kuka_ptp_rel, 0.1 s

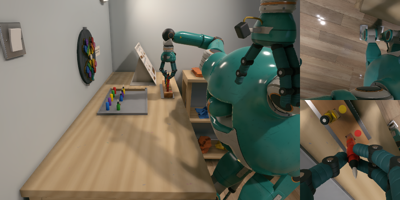R joints -55 62 94 129 -73 101 49, 172 -519 131, -1 0 -100, -70 71 1, 6, tips 0 -11 145, 12 12 146, -12 13 146. L joints 170 105 -82 130 -34 116 -17, 242 285 309, 0 0 -100, 0 -100 0, 126, tips 0 75 145, 12 -74 147, -12 -74 147. Torso joints 359. Base. Camera 580 645 441, -23 -91 -35, -97 25 0

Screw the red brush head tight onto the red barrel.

R: PTP_REL {A1 -1.31, A2 -0.44, A3 0.34, A4 -0.02, A5 0.35, A6 -1.02, A7 10.49}
R: GRIP(0.0)
